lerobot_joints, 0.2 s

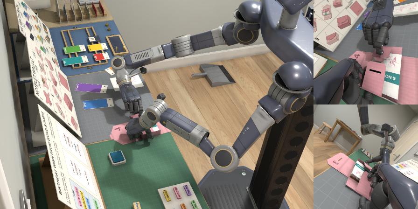R joints 26 61 -66 31 117 -93 -107, 538 -120 815, -10 43 -90, -22 87 44, 33, tips 15 14 110, 15 80 110, 6 43 75, -10 40 66, -21 39 60. L joints 19 52 -68 73 50 -67 16, 537 -4 804, -23 -7 -97, -83 53 16, 32, tips 15 -15 108, 15 -80 109, 6 -43 75, -10 -40 66, -21 -39 60. Torso joints 546. Base. Camera 744 1200 2055, -16 -73 -66, -98 17 5
{"right_j1.pos": 25.7, "right_j2.pos": 60.7, "right_j3.pos": -66.5, "right_j4.pos": 31.2, "right_j5.pos": 117.0, "right_j6.pos": -92.6, "right_j7.pos": -107.3, "right_grip.pos": 35, "right_thumb_x.pos": 14.6, "right_thumb_y.pos": 13.6, "right_thumb_z.pos": 109.8, "right_index_x.pos": 15.2, "right_index_y.pos": 80.4, "right_index_z.pos": 110.4, "right_middle_x.pos": 6.1, "right_middle_y.pos": 43.5, "right_middle_z.pos": 74.5, "right_ring_x.pos": -9.8, "right_ring_y.pos": 40.5, "right_ring_z.pos": 66.1, "right_little_x.pos": -21.4, "right_little_y.pos": 39.4, "right_little_z.pos": 59.8, "left_j1.pos": 18.6, "left_j2.pos": 52.5, "left_j3.pos": -68.2, "left_j4.pos": 73.0, "left_j5.pos": 50.3, "left_j6.pos": -66.8, "left_j7.pos": 15.9, "left_grip.pos": 33, "left_thumb_x.pos": 15.5, "left_thumb_y.pos": -14.7, "left_thumb_z.pos": 108.3, "left_index_x.pos": 15.5, "left_index_y.pos": -79.8, "left_index_z.pos": 108.8, "left_middle_x.pos": 6.1, "left_middle_y.pos": -43.5, "left_middle_z.pos": 74.7, "left_ring_x.pos": -10.0, "left_ring_y.pos": -40.1, "left_ring_z.pos": 66.4, "left_little_x.pos": -20.9, "left_little_y.pos": -38.7, "left_little_z.pos": 59.6, "t1.pos": 545.7, "forward.pos": 0.0, "left.pos": 0.0, "turn_left.pos": 0.0}

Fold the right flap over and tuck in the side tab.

{"right_j1.pos": 25.5, "right_j2.pos": 60.7, "right_j3.pos": -66.8, "right_j4.pos": 31.4, "right_j5.pos": 116.4, "right_j6.pos": -91.9, "right_j7.pos": -107.0, "right_grip.pos": 35, "right_thumb_x.pos": 14.7, "right_thumb_y.pos": 13.7, "right_thumb_z.pos": 109.9, "right_index_x.pos": 15.0, "right_index_y.pos": 79.9, "right_index_z.pos": 110.5, "right_middle_x.pos": 6.4, "right_middle_y.pos": 43.3, "right_middle_z.pos": 74.3, "right_ring_x.pos": -9.8, "right_ring_y.pos": 40.5, "right_ring_z.pos": 66.2, "right_little_x.pos": -21.2, "right_little_y.pos": 39.4, "right_little_z.pos": 59.8, "left_j1.pos": 18.1, "left_j2.pos": 52.4, "left_j3.pos": -68.3, "left_j4.pos": 71.9, "left_j5.pos": 50.6, "left_j6.pos": -66.9, "left_j7.pos": 15.7, "left_grip.pos": 35, "left_thumb_x.pos": 16.2, "left_thumb_y.pos": -15.2, "left_thumb_z.pos": 107.7, "left_index_x.pos": 14.5, "left_index_y.pos": -83.7, "left_index_z.pos": 111.8, "left_middle_x.pos": 6.1, "left_middle_y.pos": -43.4, "left_middle_z.pos": 74.7, "left_ring_x.pos": -10.1, "left_ring_y.pos": -40.5, "left_ring_z.pos": 66.4, "left_little_x.pos": -21.0, "left_little_y.pos": -39.4, "left_little_z.pos": 59.0, "t1.pos": 545.3, "forward.pos": -0.1, "left.pos": 0.1, "turn_left.pos": 0.0}
